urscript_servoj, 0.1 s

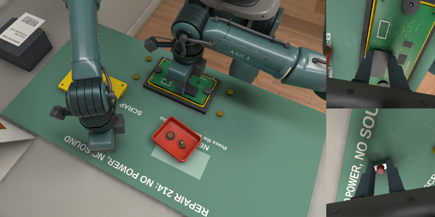R joints 94 5 -113 44 -70 77 -87, 609 -83 28, -1 0 -100, -84 -54 0, 21. L joints 78 17 -82 104 80 -97 -5, 389 7 47, 0 1 -100, -100 1 0, 27. Torso joints 329. Base. Camera 756 134 617, -43 -22 -88, -46 89 0
servoj([1.6388, 0.0914, -1.9809, 0.7659, -1.2220, 1.3497, -1.5202]) # right
rq_move(207) # right
servoj([1.3560, 0.2991, -1.4302, 1.8155, 1.3911, -1.6983, -0.0909]) # left
rq_move(193) # left
set_torso([0.329])
set_base([0.000, 0.000, 0.0000])

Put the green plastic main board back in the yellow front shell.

rq_move(254) # right
servoj([1.3525, 0.2994, -1.4325, 1.8149, 1.3872, -1.6953, -0.0920]) # left
rq_move(167) # left
set_base([0.000, 0.000, 0.0001])
